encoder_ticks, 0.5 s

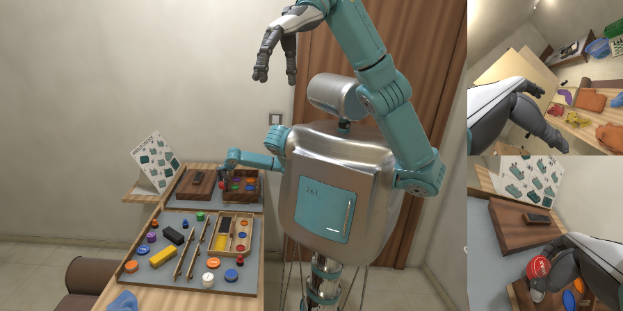R joints -46 6 71 123 15 -85 63, -39 -622 118, 0 -1 -100, -40 -92 0, 47, tips 15 16 124, 24 77 126, 6 78 126. L joints 148 -16 -54 14 59 -105 29, 447 8 773, 19 0 -98, -98 0 -19, 96, tips 15 12 123, 21 -106 124, 4 -106 125. Torso joints 435. Base. Camera 923 320 847, -69 -62 -39, -66 75 -1
1529,2116,2857,3451,2218,1076,2762,47,15,16,124,24,77,126,6,78,126,3737,1861,1433,2209,2715,855,2376,96,15,12,123,21,-106,124,4,-106,125,435,0,0,2048

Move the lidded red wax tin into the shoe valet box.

1290,1890,2807,3541,2318,1337,2747,32,17,35,120,23,68,124,6,68,124,3739,1859,1421,2203,2727,859,2374,96,15,12,123,21,-106,124,4,-106,125,435,0,0,2048
